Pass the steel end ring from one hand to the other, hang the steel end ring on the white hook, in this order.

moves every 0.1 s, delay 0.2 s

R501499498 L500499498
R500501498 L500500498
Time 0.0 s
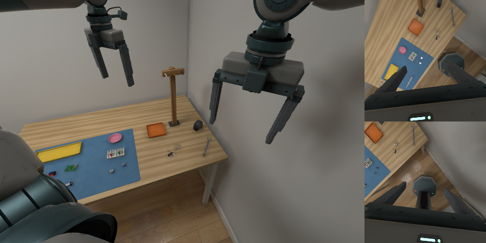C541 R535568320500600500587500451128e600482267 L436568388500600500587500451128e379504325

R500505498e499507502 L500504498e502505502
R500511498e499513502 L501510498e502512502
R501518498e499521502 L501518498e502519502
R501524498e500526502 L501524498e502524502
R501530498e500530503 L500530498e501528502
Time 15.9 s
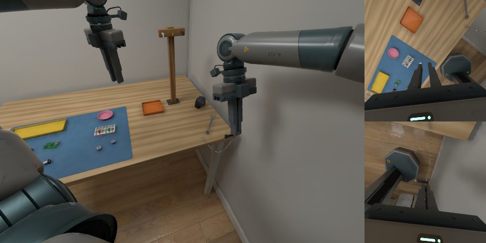C541 R545594342515592465592500539004e588520299 L436569388500600500587500451020e379504325

hold
R500500498 L501498497
hold
L501497497
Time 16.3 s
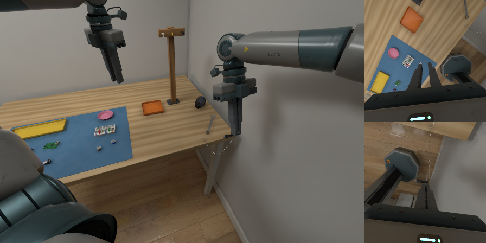C541 R545594342515592465592500539004e588520299 L436569388500600500587500451020e379504325

hold
hold
hold
hold
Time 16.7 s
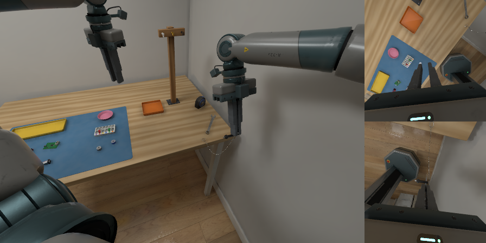C541 R545594342515592465592500539004e588520299 L436568388500600500587500451020e379503325

hold
hold
hold
hold
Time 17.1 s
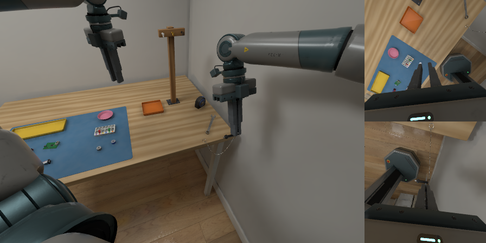C541 R545594342515592465592500539004e588520299 L436568388500600500587500451020e379503325

hold
hold
hold
hold
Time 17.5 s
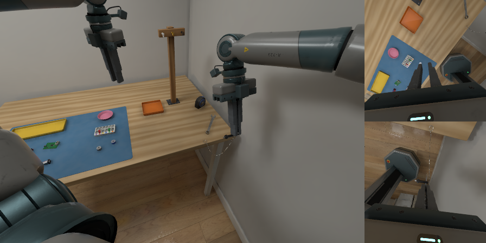C541 R545594342515592465592500539004e588520299 L436568388500600500587500451020e379503325

hold
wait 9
R497495500501500501500
R492490502503499501500
R483479506507499503500
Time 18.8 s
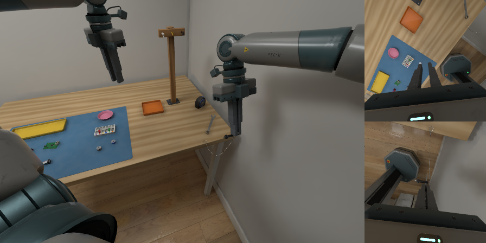C541 R545594342515592465592500539004e588520299 L436568388500600500587500451020e379503325

R474470510510500504500e488480496 L500499498
R463462514514500506500e486475494
R454460518516500507500e481474494
R445469521518499508500e479480497
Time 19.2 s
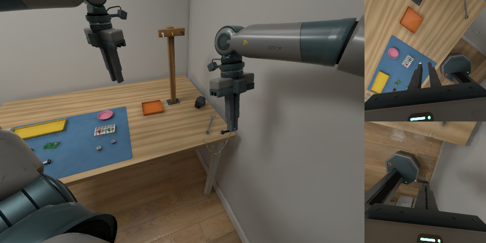C541 R540589344513595470592500539004e586516298 L436568388500600500587500451020e379503324

R439482524520498509500e477488501
R435496527521498510500e477496504
R435504530522498510500e477501506
R439510536522498511500e478507509
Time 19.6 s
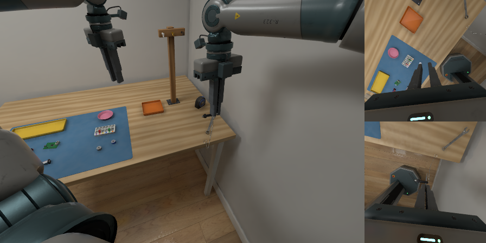C541 R523578351505599489592500540004e580509297 L436568388500600500587500451020e379503325

R446514543522498511500
R456520553522497511500
R464523560522498511500
R469525565522498511500
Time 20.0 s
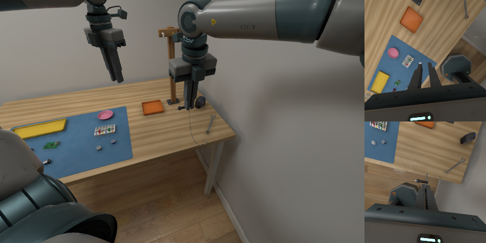C541 R501581365493598516591500542004e571511300 L437568388500600500587500451020e379503325

R472524566522498511500
R479522566522499510500
R489520566522500510500
R504516567523502510500e500533509
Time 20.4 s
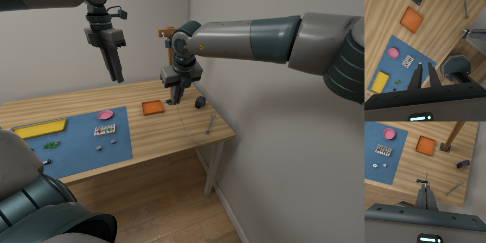C541 R490590386480590538589500545004e567522305 L436568388500600500587500451020e379503324

R518512566523503510500e508532507
R530508564521505510500e511531505
R538506559519506509500
R544504550515507506500
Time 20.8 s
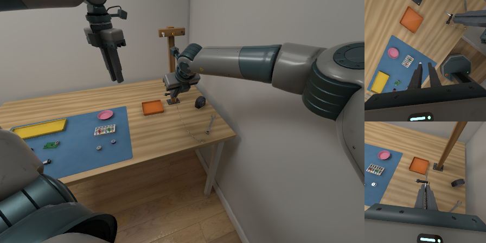C541 R489595406473578557590500543004e567529307 L437568388500600500587500451020e379503324

R548503541511508504500
R552501533506509502500
R553502526503509501500
R543507512499508499500
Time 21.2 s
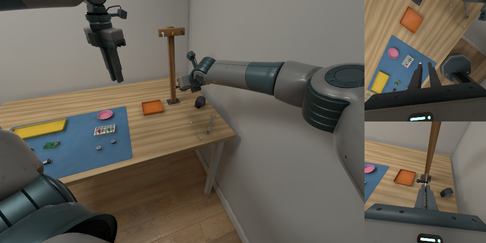C541 R504596426472563573593500536004e572539308 L436568388500600500587500451020e379503324

R527515495497506498500
R506527474493502497500
R490537458491499497500
R479543447489498496500
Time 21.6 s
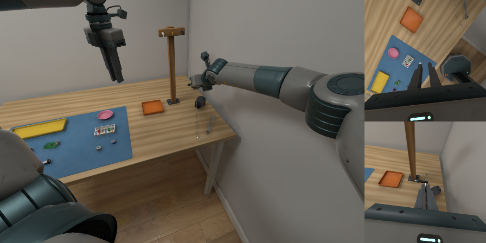C541 R516599431478563574596500528004e574541308 L436568388500600500587500451020e379503324

R476546443488497496500
R474545443488497496500
R475546443488496496500
R475545443488496496500
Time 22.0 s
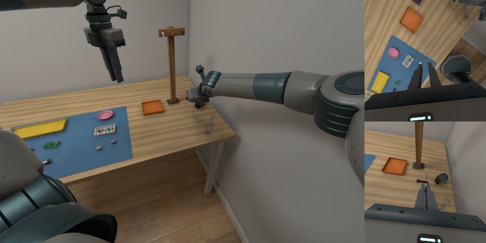C541 R512612416480571567596499529004e577540307 L436568388500600500587500451020e379503324

R475545443488497496500
R477541447488497497500
R480537454490497497500
R486529467493498498500e490511503
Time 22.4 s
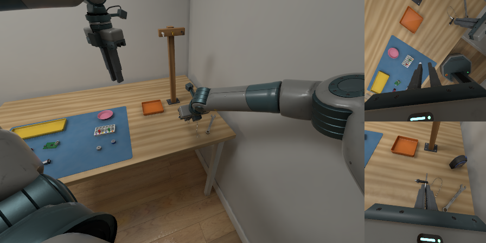C541 R502630395481582555594499534004e575542308 L436568388500600500587500451020e379503324

R492524478495499499500e491511503
R496518488e494515503
R499515494e498518502
R500509498e500515501
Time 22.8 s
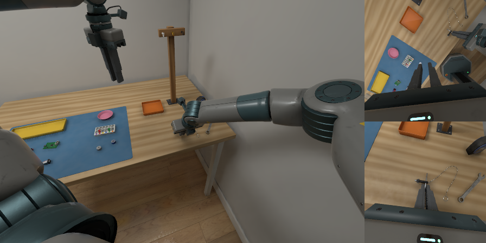C541 R498639385482586548593500536004e573545308 L436568388500600500587500451020e379503325

hold
hold
hold
hold
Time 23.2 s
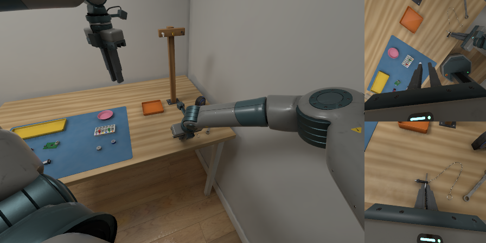C541 R497644384482587546593500536004e573549309 L436568388500600500587500451020e379503324

R500499498500500500526
hold
hold
hold
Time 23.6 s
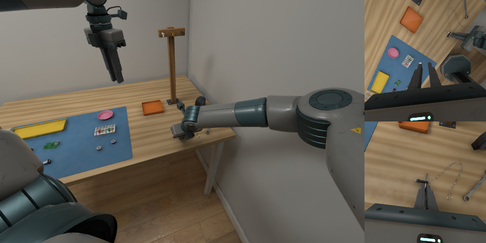C541 R497644384482587546593500536021e573549309 L436568388500600500587500451020e379503325

R501496498
R502492496
R504485494500500499500
R507478492499501499500
R515480496495502498500
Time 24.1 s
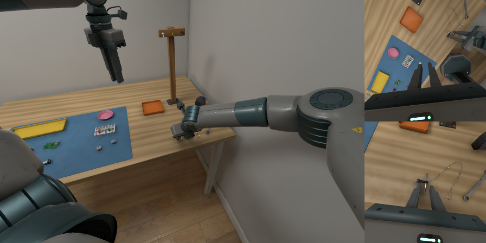C541 R497643384482587546593500536030e574549309 L436568388500600500587500451020e379503325

R526489503489505496500
R534500510483507495500
R538507513480509494500
R537509512480508495500
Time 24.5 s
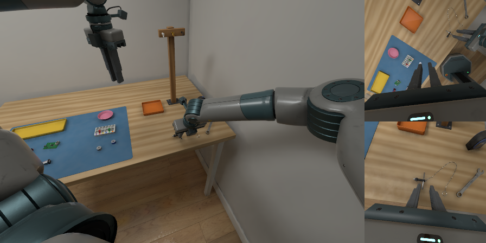C541 R503637384486590541595500533030e575545308 L436568388500600500587500451020e379503325

R533507510483507495500
R527505507487506496500
R519503504491504497500
R511502502494503498500
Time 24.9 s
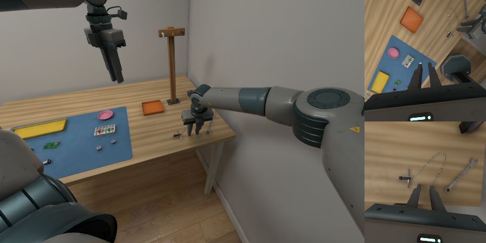C541 R515640388494598520597501524030e569551309 L436568388500600500587500451020e379503324

hold
R502499499
hold
hold
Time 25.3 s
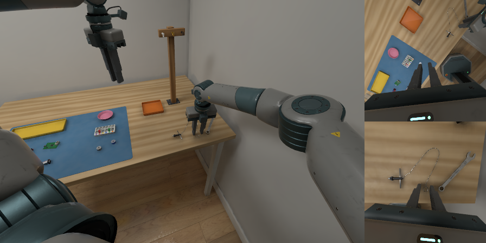C541 R519641389497599513598500521030e565554310 L436568388500600500587500451020e379503324

hold
R502502500
R502505500
R502507500
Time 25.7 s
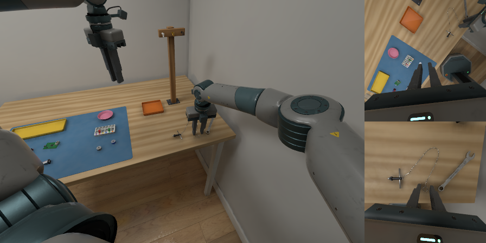C541 R519641389497599514598500521030e565554310 L436568388500600500587500451020e379503324

R502507500
R501506500
R501505499
R500503498
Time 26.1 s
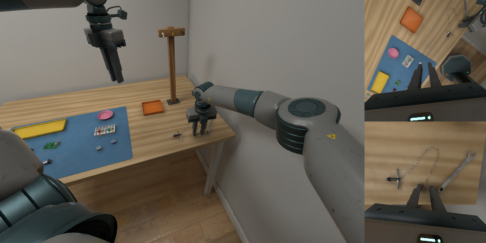C541 R520644390497599514598500521030e565555310 L436568388500600500587500451020e379503324

hold
R500501498500500500496
hold
R501501498500500500496
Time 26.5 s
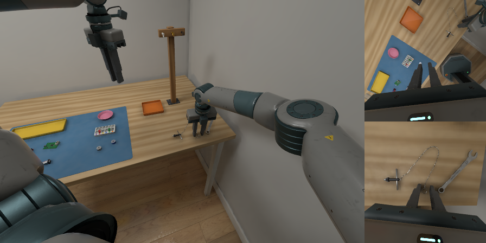C541 R520645390497599514598500521029e565556310 L436568388500600500587500451020e379503325

hold
R501501498500500500496
hold
R501501498500500500496
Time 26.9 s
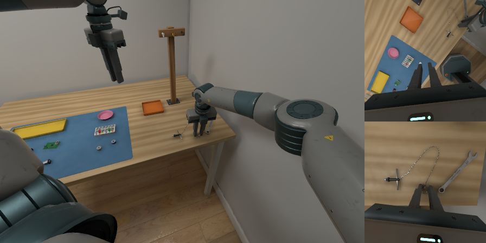C541 R520645390497599514598500521019e565557310 L436568388500600500587500451020e379503325

hold
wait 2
R500493498501500500490 L502498494500500498500
R499484498501501500500 L505497488501500496500
R497467499502503502500 L509496476501501492500
